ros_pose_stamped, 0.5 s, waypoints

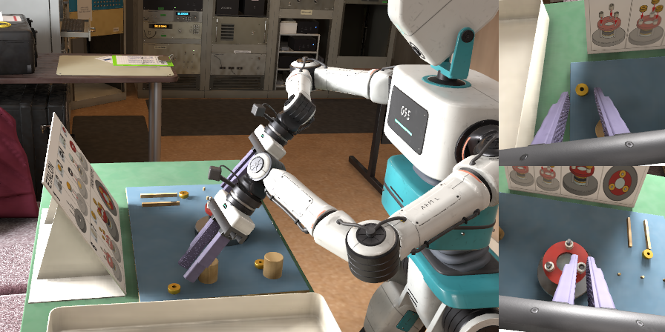R 499 -169 122, 63 5 -78, 7 -100 0, 15. L 608 109 66, 58 11 -80, 18 -98 0, 43. Base. Camera 690 1236 766, -16 -91 -38, -99 14 7
right_pose: {position: {x: 0.4991, y: -0.1692, z: 0.1224}, orientation: {x: -0.942, y: -0.035, z: -0.335, w: 0.013}}
right_gripper: {position: 0.0149}
left_pose: {position: {x: 0.6083, y: 0.1094, z: 0.0663}, orientation: {x: -0.946, y: -0.085, z: -0.311, w: 0.028}}
left_gripper: {position: 0.0426}
base: {forward: 0.0000, left: 0.0000, turn_left: 0.000}

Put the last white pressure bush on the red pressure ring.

right_pose: {position: {x: 0.4992, y: -0.1693, z: 0.1027}, orientation: {x: -0.942, y: -0.030, z: -0.335, w: 0.011}}
right_gripper: {position: 0.0289}
left_pose: {position: {x: 0.6085, y: 0.1094, z: 0.0665}, orientation: {x: -0.946, y: -0.085, z: -0.311, w: 0.028}}
base: {forward: -0.0006, left: -0.0001, turn_left: 0.001}
